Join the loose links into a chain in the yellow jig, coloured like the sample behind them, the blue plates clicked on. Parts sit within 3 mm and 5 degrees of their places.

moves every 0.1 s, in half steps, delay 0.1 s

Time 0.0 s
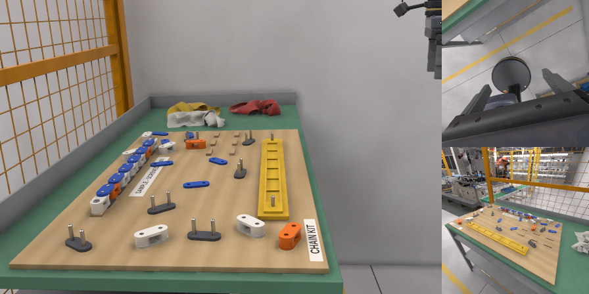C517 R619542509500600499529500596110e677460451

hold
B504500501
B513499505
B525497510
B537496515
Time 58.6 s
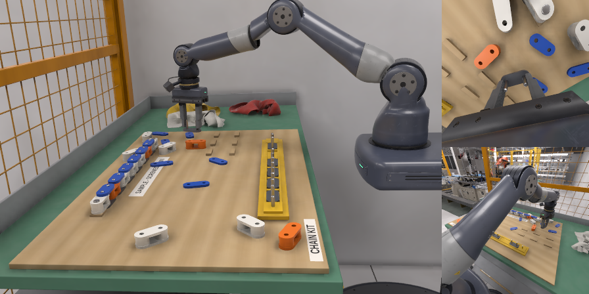C517 R470590610500600500412500547044e546504581

R558470448500532500500
R566488441500536500500
R569498437500538500500
R570498440498538500500
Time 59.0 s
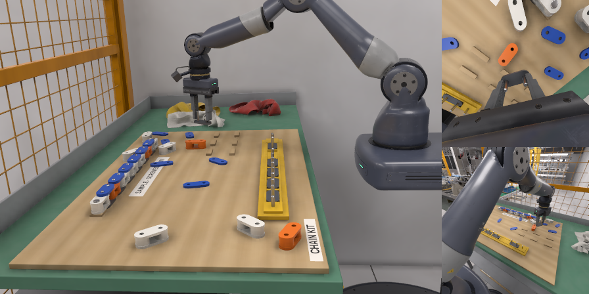C517 R483583597500600500427500568044e558486573

R570498442498538500500
R568498439498536500500
R569498437498536500500
R570498438500538498500
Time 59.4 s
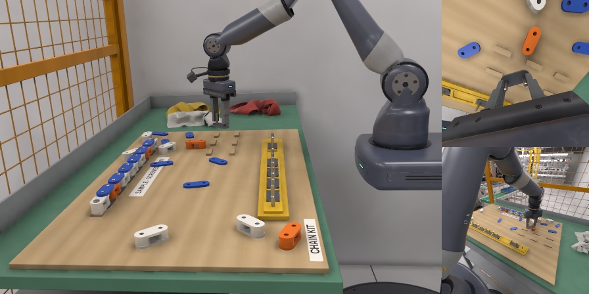C517 R496583586499600500446500584044e566478568

R570500442500538498500
R570500440498538500500
R568498439498538500500
R568498439498538500500
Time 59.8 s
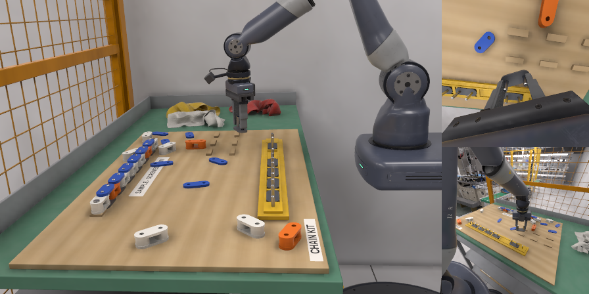C517 R513583571500600500476500597044e579469560

R568502441498538500500
R565508443500536500500
R556524451500530500500
R544540461498524500500
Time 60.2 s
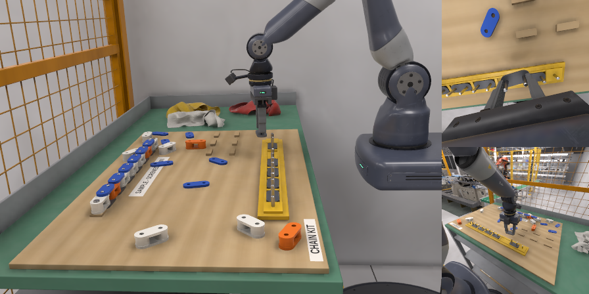C517 R525584560500600500500500600044e586465556

R524544480498514500500
R507542493
R502526500
hold
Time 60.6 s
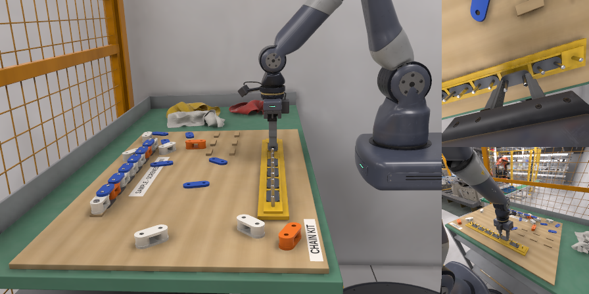C517 R531593554500600500512500599044e583467554

hold
hold
R498506502
R498512502
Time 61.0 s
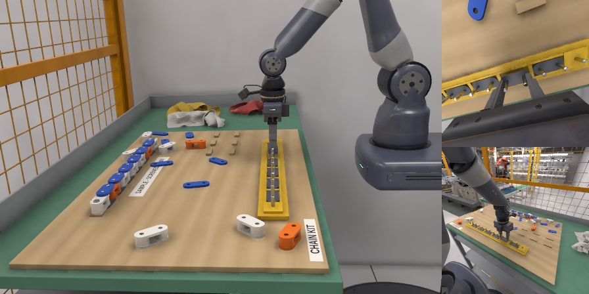C517 R531594554500600500511500599044e582467554

R498510500
R500504500
R502502500
R502502500
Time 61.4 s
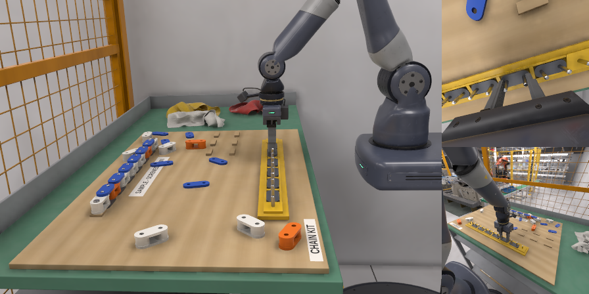C517 R531596554500600500511500599044e580468554

R502504500
R502506500
R502508500
hold
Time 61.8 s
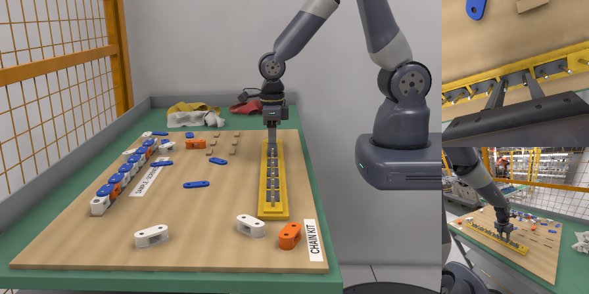C517 R531596554500600499511501599044e580468554

hold
R502504502
R502500502
R502500502500500500500
hold
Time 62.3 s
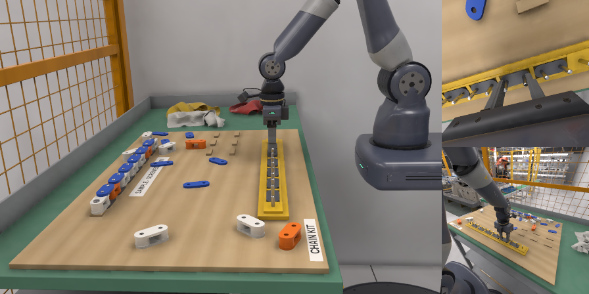C517 R531596554500600499512501599044e580468554

hold
R500500502
R500504502
R502506500
hold
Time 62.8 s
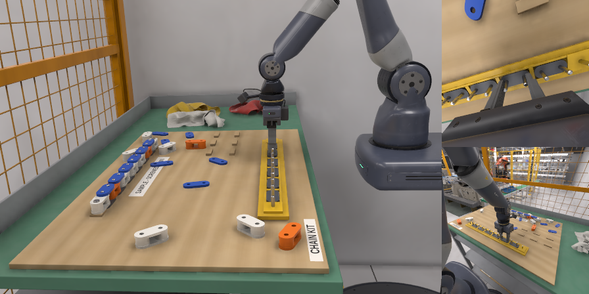C517 R531597554500600499512501599044e580468554

R502500500
hold
hold
R502500500500500500515
hold
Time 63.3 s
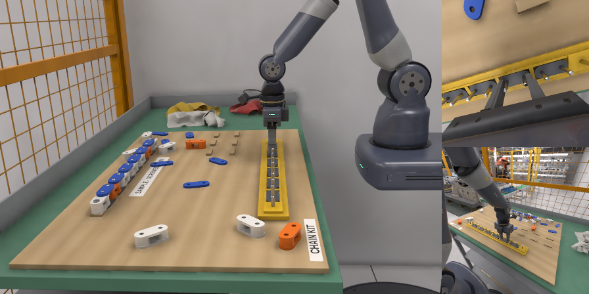C517 R531597554500600499512501599050e580468554

hold
R500500502
hold
hold
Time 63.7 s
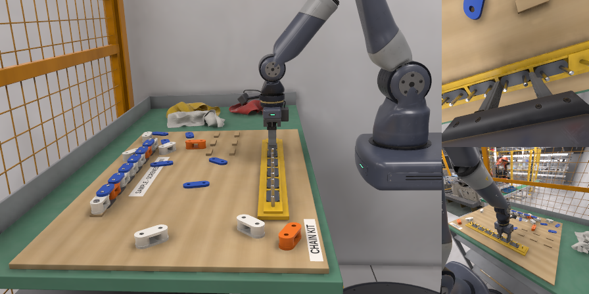C517 R531597554500600499511501599059e579468554

hold
R502468500
R497442504
R474444520
R446462537500498500483
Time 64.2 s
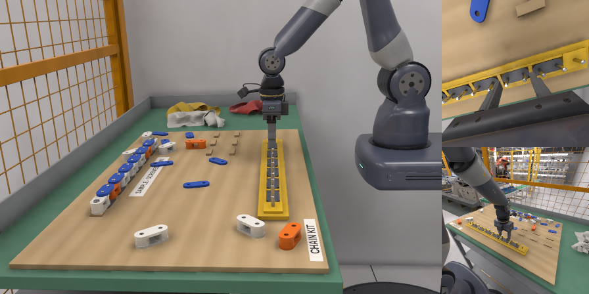C517 R530591555499600499511501599059e584466554

R423480551
R412492557
R408498560500498498500
R408498560
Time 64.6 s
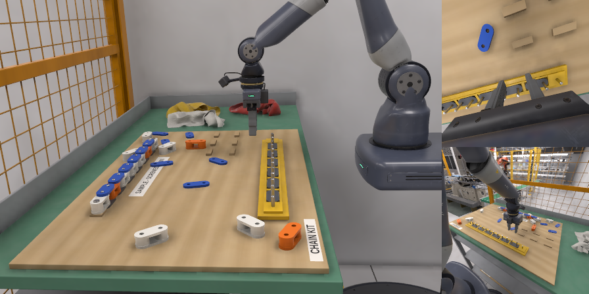C517 R515586564500600499511501599042e578469558

R407498562502498500500
R409500563
R410500559502498502500
R410500559
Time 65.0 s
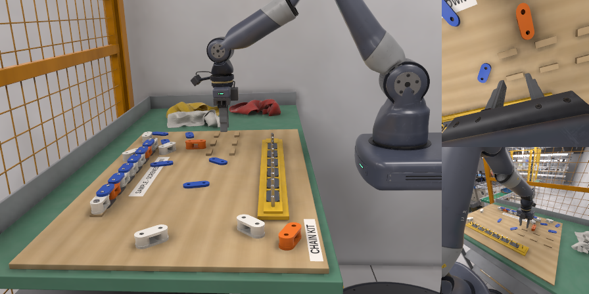C517 R495586578501600499509501600042e564479565

R417508554502498500500
R428518548
R454528530
R479532514
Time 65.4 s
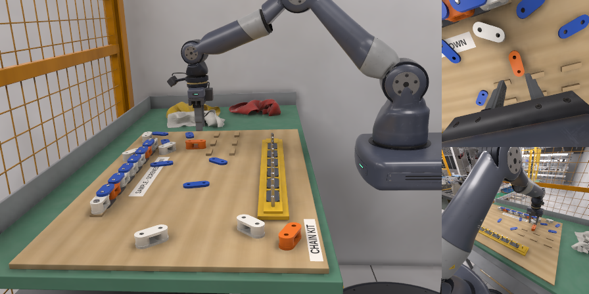C517 R477588589501600500508500600042e551493571

R495522505
hold
hold
hold
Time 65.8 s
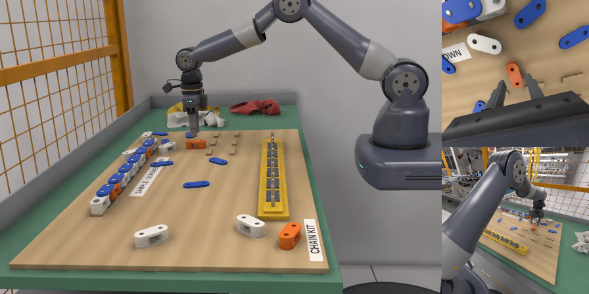C517 R474593591501600500508500600042e548497572

hold
hold
R502520498
R500542498500498500500
R500550498
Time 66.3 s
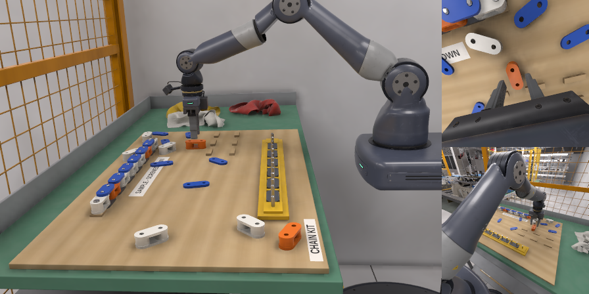C517 R474596591501600500508500600042e547497572

R502542500
R502524500500500502500
hold
hold
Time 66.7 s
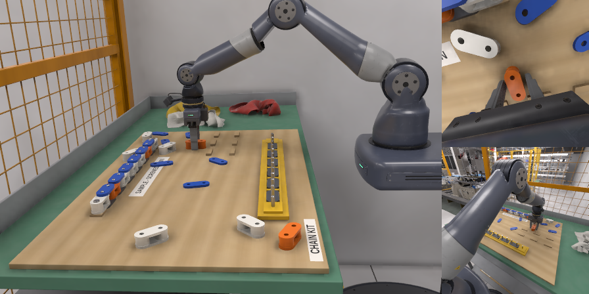C517 R474604591500600500507500600042e545501573

R502498500500500500460
R502498500500500500460
R502498500500500500460
hold
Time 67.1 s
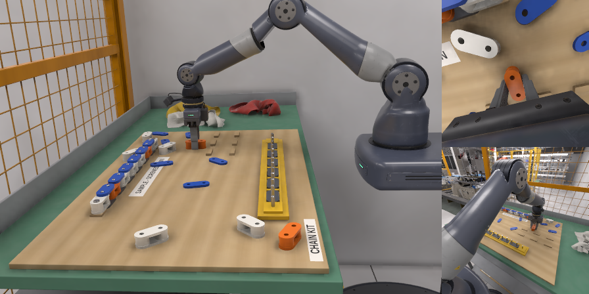C517 R474603591500600500507500600028e545501573

hold
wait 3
R502480500
R502458500
R502440500
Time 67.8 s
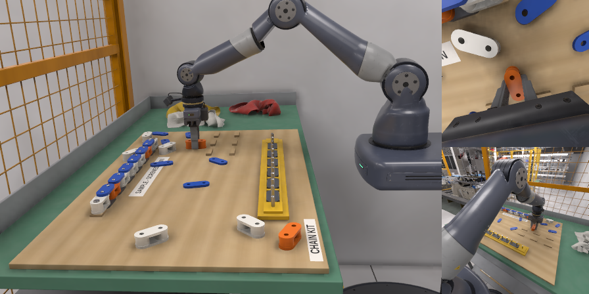C517 R474602591500600500507500600027e545501573

R504434499500498500500
R518440493500490500500
R533450486500478500500
R544470480500468500500
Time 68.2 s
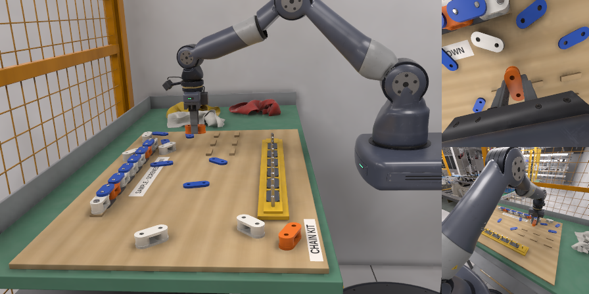C517 R475590591500600500504500600027e550494572

R549488478500466500500
R549496478500464498500
R551498477500462498500
R551500477500462500500
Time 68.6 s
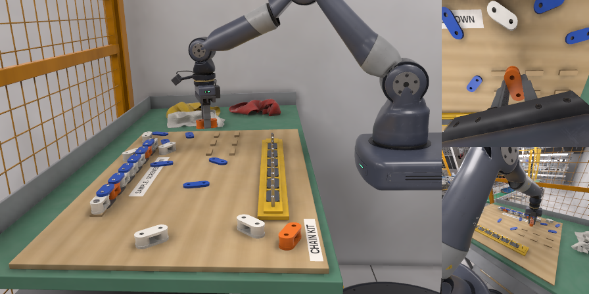C517 R485586586500600500478500598027e557485569

R551498477500464500500
R551498477500464500500
R551498477500464500500
R551498479500464498500
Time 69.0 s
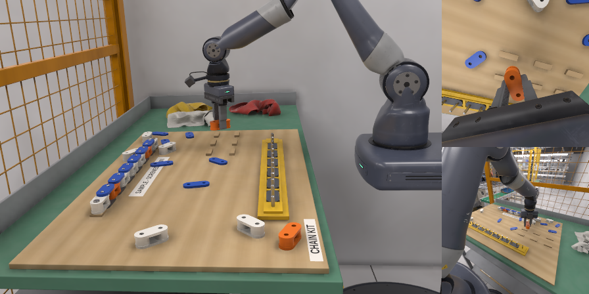C517 R495586581500600500452500588027e564479566

R551498479500464498500
R551500477498462500500
R551500477500462500500
R551498479500464500500
